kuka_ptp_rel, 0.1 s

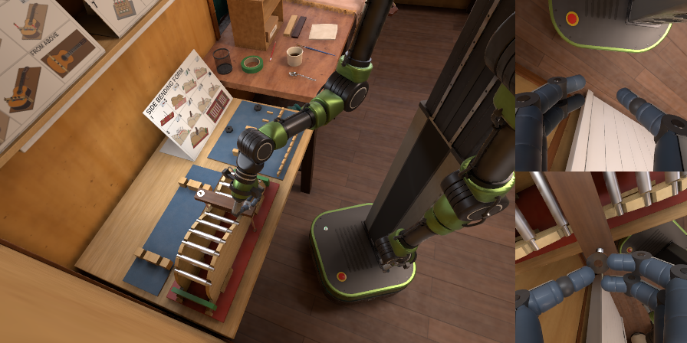R joints -29 9 93 10 -62 164, 516 39 1025, 0 0 -100, -73 -68 0, 8, tips 0 -15 129, 12 14 131, -12 6 129. L joints -3 -17 40 2 -63 1, 35 220 661, 0 0 -100, -100 0 0, 34, tips 0 26 146, 12 -25 147, -12 -25 147. Torso joints 841. Base. Camera 483 480 1846, -1 -56 -83, -98 17 -10

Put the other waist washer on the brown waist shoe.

R: PTP_REL {A1 -0.08, A2 -0.12, A3 -0.71, A4 -0.16, A5 0.84, A6 0.21}
R: GRIP(0.0)
L: PTP_REL {A1 -0.09, A2 -0.01, A3 0.02, A4 0.06, A5 -0.01, A6 0.04}
L: GRIP(34.1)
